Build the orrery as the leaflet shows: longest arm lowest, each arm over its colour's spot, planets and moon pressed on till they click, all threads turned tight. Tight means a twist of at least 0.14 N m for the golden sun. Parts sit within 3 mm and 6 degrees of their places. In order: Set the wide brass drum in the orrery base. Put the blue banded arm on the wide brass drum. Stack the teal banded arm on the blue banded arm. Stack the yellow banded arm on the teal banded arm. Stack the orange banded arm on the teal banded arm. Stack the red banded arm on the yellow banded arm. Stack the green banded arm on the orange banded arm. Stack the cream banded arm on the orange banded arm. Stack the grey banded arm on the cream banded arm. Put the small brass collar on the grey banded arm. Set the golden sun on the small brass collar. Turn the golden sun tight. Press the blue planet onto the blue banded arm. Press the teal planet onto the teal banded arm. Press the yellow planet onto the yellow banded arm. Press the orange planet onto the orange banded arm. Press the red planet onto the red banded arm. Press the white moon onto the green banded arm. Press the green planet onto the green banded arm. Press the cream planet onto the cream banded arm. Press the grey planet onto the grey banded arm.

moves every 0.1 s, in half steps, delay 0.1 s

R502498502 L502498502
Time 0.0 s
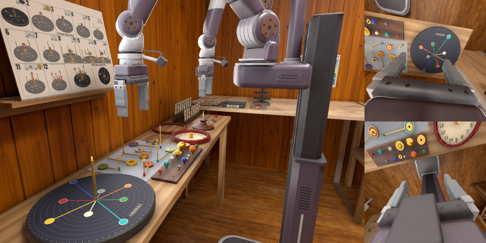C514 R525536510500600500539500592094e552415519 L464535410501600500461501408094e504423425

R507498513 L508504511500496500500
R513500532500502500500 L518514527498488498493
R520500557500506500500 L530526549497478495500
R524498579500508500500 L541536569496470493496
R527498593500510500500 L544542579498466492500
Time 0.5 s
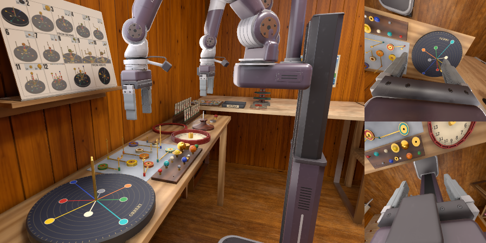C514 R527536518500600500542500591094e552414523 L468540418504600499473500404083e503424428

R530500600502510500500 L547546582500464492495
R532498600502510500500 L549546582500462490500
R534498597502510500500 L549546580500462490496
R536498599502510500500 L547546582502462491500
R542500598502510500500 L545546583502464491495
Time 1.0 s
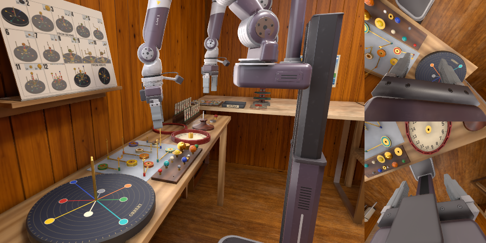C514 R535536545500600499550501586094e555412540 L480553440513599500507499400074e497430440

R548500594502512500500 L548546584504464491500
R554498593502512500500 L548546584504462491495
R559498590502512500500 L545546583504462491500
R562498585502512500500 L545546583507462493496
R567498580502514500500 L545546583509462492500
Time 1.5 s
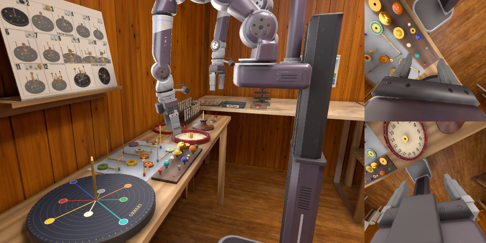C514 R548536571499600499559501581094e564412557 L492566463520598507541498409060e493440455

R573500577502514500500 L543546583509464492495
R578500572504514497500 L541544583509464492500
R581498565504514497500 L541544583509464494500
R586498560502514498500 L535538572509468496500
R591498555502514498500 L527528554507476496500
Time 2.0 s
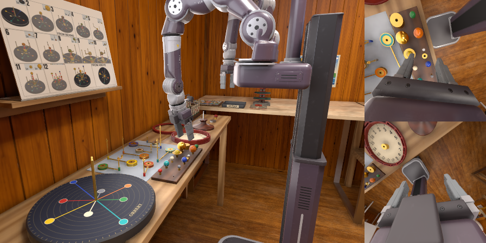C514 R568536590499600500569501572094e577412569 L504579485523595520569498428055e497454469

R592498551502514500500 L515516534506484499500
R593498545502514498500 L505506513504494499497
R580498535502512498500 L498498502502500502497
R562498522502508498500 L498498498502500502500
R539498512502504498500
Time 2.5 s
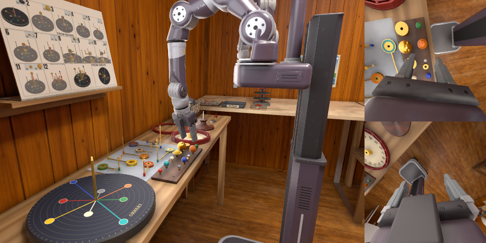C514 R590536603499600500577501563094e592414577 L507582491522595524575500434052e501459474

R517498503502502498500
hold
hold
hold
hold
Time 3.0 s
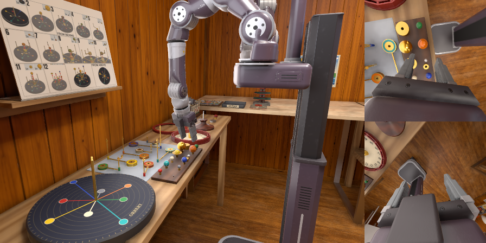C514 R594536604500600500578500562094e595414577 L507583491522594525575500434052e501459473

L502498498
R502496498
L501498496
hold
L502498498
hold
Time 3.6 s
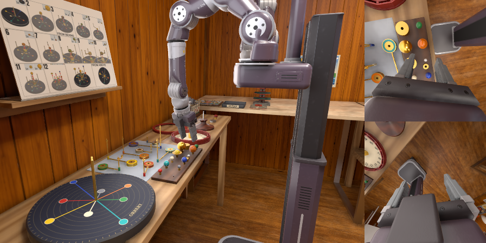C514 R594536604500600500578500562094e595414577 L507582491522594525575500434052e501459473

B502499501
B510496504
B524491508
B535487512
B536486513
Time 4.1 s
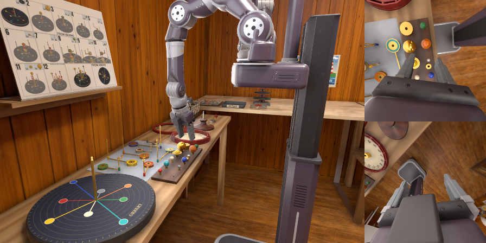C514 R588535608499600501577500564094e590414581 L503582493521594526577501436052e497459476

B528489510
B514495505
hold
hold
hold
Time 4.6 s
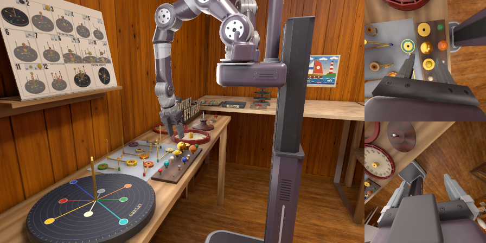C514 R576536616500600500576500565094e579414589 L493582500521594525578500437052e489458481

hold
hold
R493502506
hold
hold
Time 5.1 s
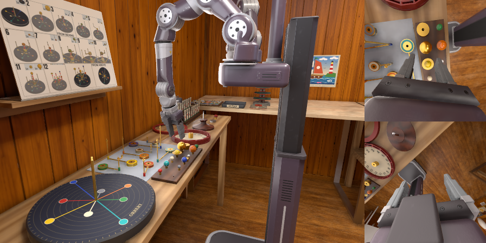C514 R575536617500600500576500565094e578414589 L493582500521594525578500438052e488459481

hold
L509504514502492500500
L516512538504484497500
L526518558507474496500
L533520571509468496500
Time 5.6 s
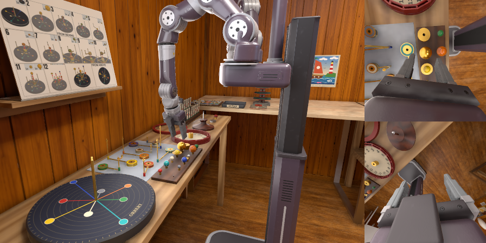C514 R576536616500600500576500565094e579414589 L496584505519594529583500444052e490460484

L532524567507470496500
L528528556507474496500
L517532535506482499500
L509532516504490499500
L503520505
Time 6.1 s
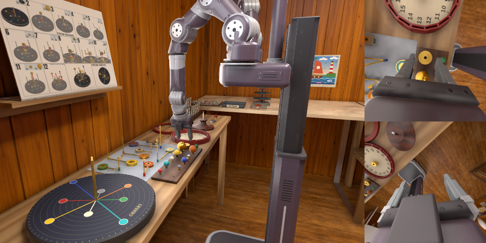C514 R576536616500600500576500565094e579414589 L503592519514592537593500464052e500469492

L500506500
hold
hold
R502498498
hold
hold
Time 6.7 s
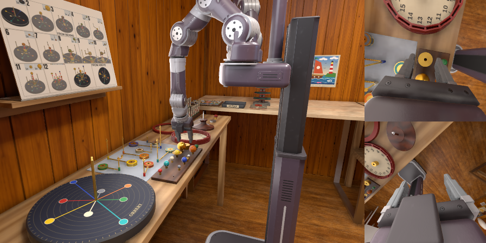C514 R576536616500600500576500565094e579414589 L503594520514591538594500465052e500472493

hold
hold
L499500496
hold
L500498498
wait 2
L504514497
L505528497
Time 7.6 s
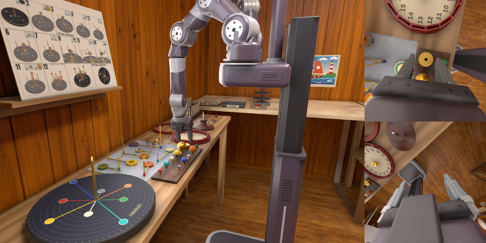C514 R576536616500600500576500565094e579414589 L503594520514591538594500465052e500472493

L505534497
L502530498
L502520498
L502508498
hold
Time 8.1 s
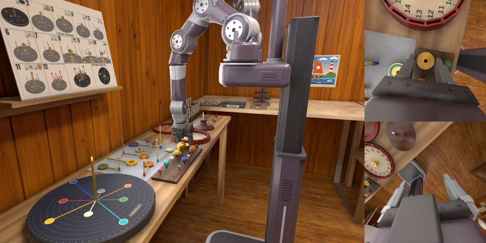C514 R576536616500600500576500565094e579414589 L503602520515591538594500465052e500480493

hold
L500498498500500500460
L500498498500500500460
L502500498500500500460
L502500498500500500490
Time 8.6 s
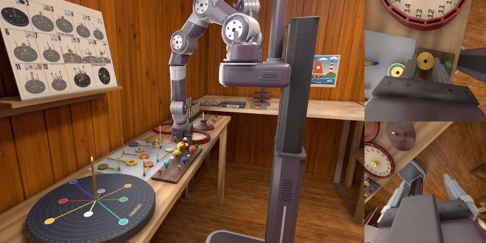C514 R576536616500600500576500565094e579414589 L503602520514591538594500465041e500480493

L502496498500500502490
L502480498500500502490
L500460498502498500500
L499440496502492498500
L498426492500488500500
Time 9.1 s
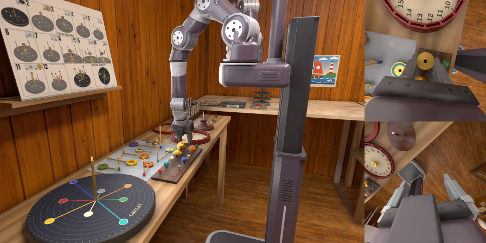C514 R576536616500600500576500565094e579414589 L503597520513591538594500467042e501476493

L490428480500486500500
L480438461500484500500
L465450438500480498500
L453460420500476500500
L447470411500476500500
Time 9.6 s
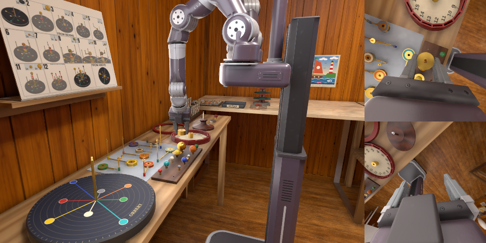C514 R576536616500600500576500565094e579414589 L497580510507591540598500482042e500459484

L446476407500476500500
L446478405500474500500
L448478404498474500500
L448478406498476500500
L446478405498476500500
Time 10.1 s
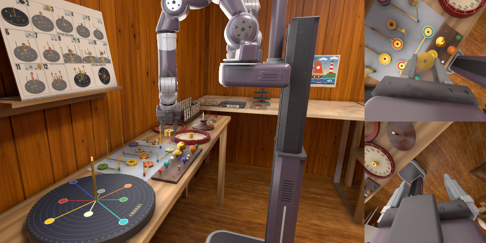C514 R576536616500600500576500565094e579414589 L483573485498591541600500505042e493452462

L446478405500476500500
L446478405500476500500
L446478405498474500500
L446478405498474500500
L448478404498476500500
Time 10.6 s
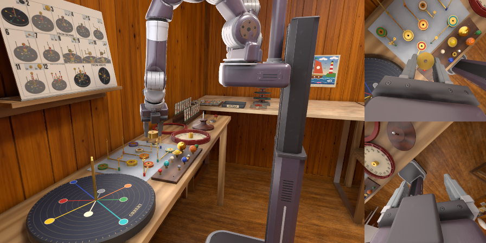C514 R576536616500600500576500565094e579414589 L468568460488591539596500528042e489447442

L448478404500476500500
L446478403500474500500
L446478403498474500500
L446476405498476502500
L448476404498476502500
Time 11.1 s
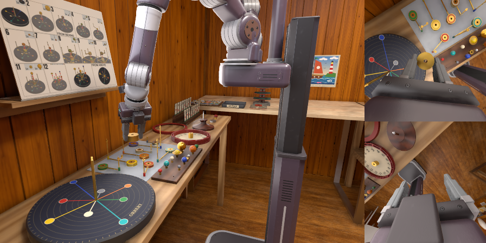C514 R576536616500600500576500565094e579414589 L454562435480591536587500549042e488445427

L448476404500474500500
L448476406500474500500
L449476408498476502500
L452478412498478502500
L461486426498480500500
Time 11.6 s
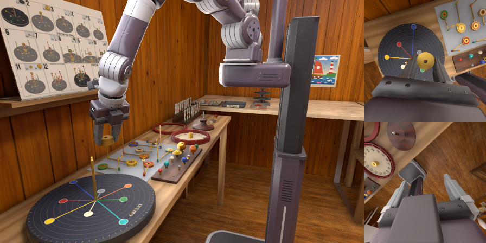C514 R576536616500600500576500565094e579414589 L440557410473591530574500567042e489447416

L470496443498482500500
L481512467500488502500
L491522484500492502500
L499516494
hold
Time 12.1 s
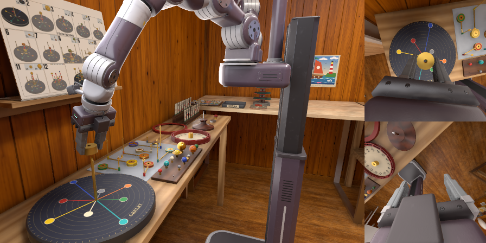C514 R576536616500600500576500565094e579414589 L433559399469591527565500576042e488454410

hold
hold
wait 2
L503496504
L503496505
hold
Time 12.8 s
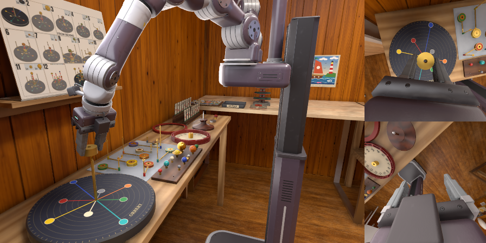C514 R576536616500600500576500565094e579414589 L434560399469591527565500576042e488454410

hold
hold
L502496500
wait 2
L505506503
L505516505
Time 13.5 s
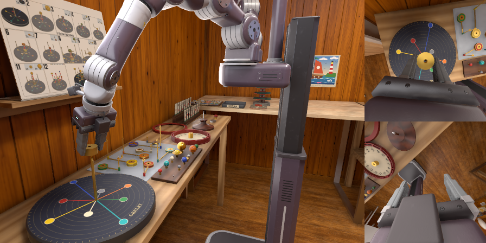C514 R576536616500600500576500565094e579414589 L434560399469591527565500576042e488454411

L505520503
L502520502
L502522500
L502530500
L502552500
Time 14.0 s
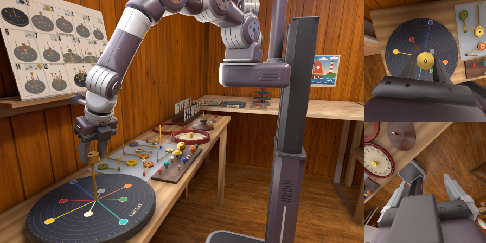C514 R576536616500600500576500565094e579414589 L434566400469591527565500576042e487459410

L502572500
L502586500
L502590500
L502580500
L502564500
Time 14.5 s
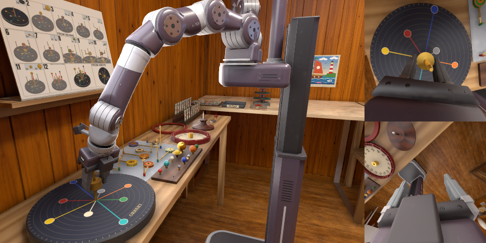C514 R576536616500600500576500565094e579414589 L434588400470591527565499576042e486478409

L502542500
L502524500
L502508500
L502500500
hold
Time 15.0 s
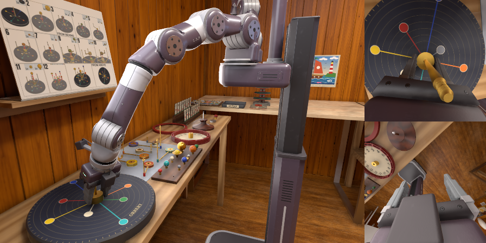C514 R576536616500600500576500565094e579414589 L434597400469591527565500576042e487490410

hold
L502500500500500500512
hold
hold
hold
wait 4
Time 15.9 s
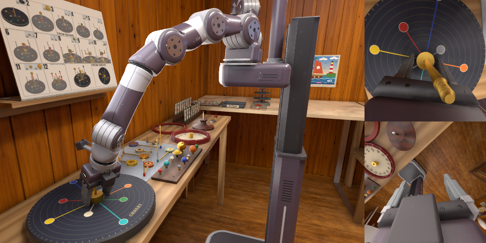C514 R576536616500600500576500565094e579414589 L434597400469591527565500576054e487490410

L500486502
L500466502
L502442502
L502418502
L502400500
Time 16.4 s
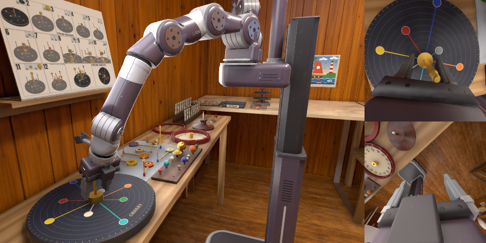C514 R576536616500600500576500565094e578414589 L434591400469591527565500576054e486483409

L502394502500500500500
L505394505
L506394509
L509408523502502498500
L514430540502504498500
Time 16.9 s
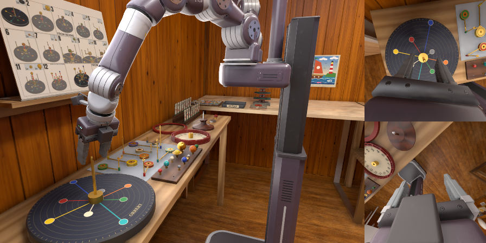C514 R576536616500600501576500565094e578414589 L434563400468591526565501576054e488456411

L522454559502506500500
L528476580500508500500
L533496593500508498500
L536508599502510498500
L537516601502510500500e493486546
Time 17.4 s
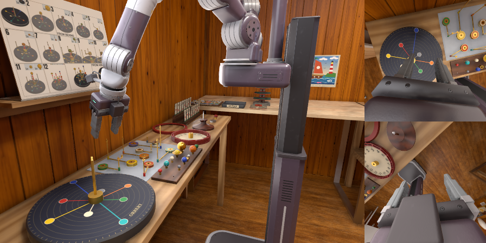C514 R576536616500600501576500565094e578414589 L440553418470592527569501573054e490441421

L537518601502510500500e491492549
L534518599502510500500
L529520602502508500500
L523522602500508500500
L517526603500510500500
